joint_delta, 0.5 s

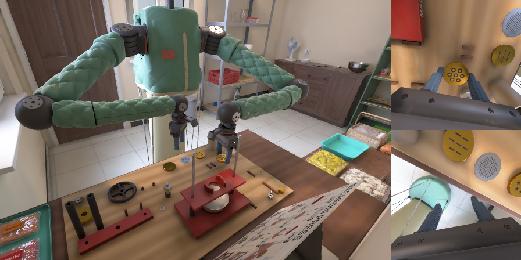R joints 65 41 -99 137 58 -87 44, 427 -72 40, 0 0 -100, 81 -58 0, 68. L joints 62 38 -82 118 66 -91 -7, 618 69 59, 0 0 -100, -100 -10 0, 55. Torso joints 730. Base. Camera 1212 -306 571, -81 33 -49, 36 93 3

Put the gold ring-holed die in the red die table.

R500500500500499500500500 L550407531449548445595490 B500500501
